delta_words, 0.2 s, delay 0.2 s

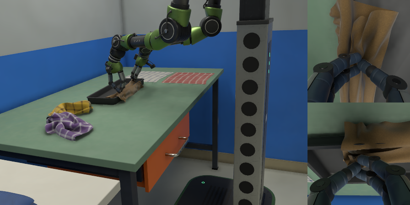R -129 343 1683, -44 89 16, -27 4 -96, 0, tips 0 -5 145, 12 7 148, -12 0 145. L -196 357 1480, 15 99 -6, -93 16 32, 0, tips 0 7 146, 12 -4 147, -12 -4 147. Base. Camera 1204, -1 28 96, 100 5 0

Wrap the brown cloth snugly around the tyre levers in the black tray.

R right 2 down 7 near 1 tipnear 2 tipright 3t500514492i500484493m500492495 L right 1 down 4 tipnear 1 tipright 1t500482491i500513494m500514493
